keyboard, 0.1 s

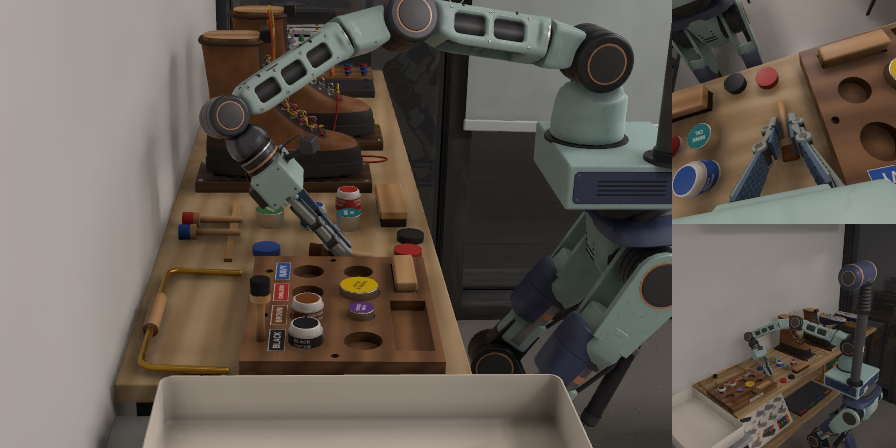R 11 661 1589, 64 77 1, 1 0 -100, 16. Base. Camera 687, 0 37 93, 100 -1 0

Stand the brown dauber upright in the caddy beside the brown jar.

> x16
